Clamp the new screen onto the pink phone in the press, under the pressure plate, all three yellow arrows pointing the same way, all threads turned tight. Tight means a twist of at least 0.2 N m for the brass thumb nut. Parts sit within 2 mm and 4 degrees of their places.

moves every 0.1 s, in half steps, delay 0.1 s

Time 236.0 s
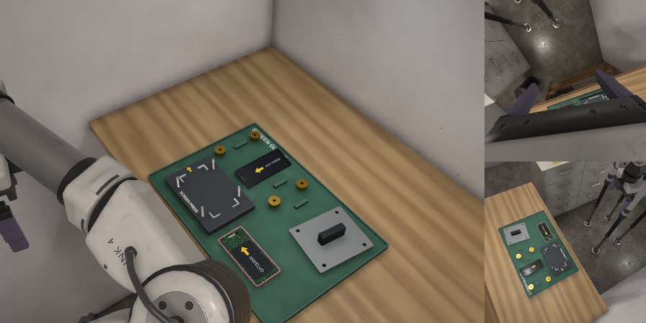C548 R422642350500600500458500591110e492605296

hold
B504503500
B513510500
B524519500
B534527500
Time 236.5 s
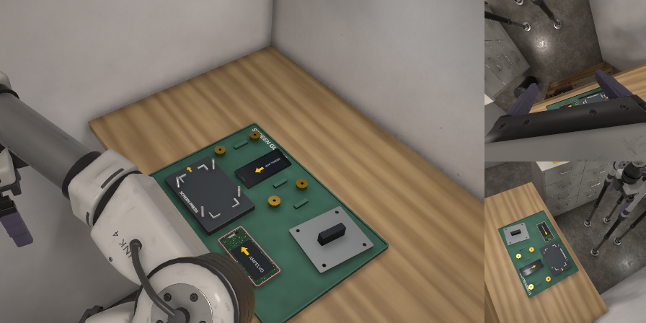C548 R424641354500600501458499591110e493605299

B541533500
B544535500
B542533500
B536528500
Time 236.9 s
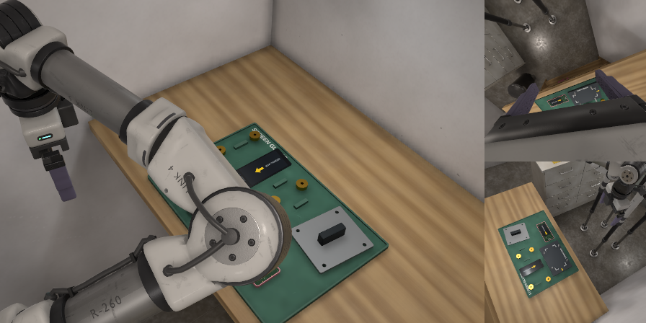C548 R435642374500600500458500591110e502605317

B526520500
B514511500
hold
hold
